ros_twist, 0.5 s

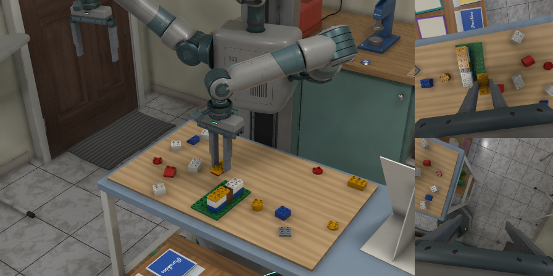R 420 -432 270, 0 0 -100, 0 -100 0, 128. L 633 104 89, 0 0 -100, -24 -97 0, 31. Base. Camera 1887 648 1009, -78 -36 -52, -41 91 -3

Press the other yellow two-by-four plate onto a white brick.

right_twist: {linear: {x: 0.000, y: 0.000, z: 0.000}, angular: {x: 0.00, y: 0.00, z: 0.00}}
right_gripper: {position: 0.128}
left_twist: {linear: {x: 0.045, y: 0.067, z: -0.007}, angular: {x: -0.01, y: 0.00, z: -0.05}}
left_gripper: {position: 0.021}
cmd_vel: {linear: {x: 0.000, y: 0.000}, angular: {z: 0.000}}
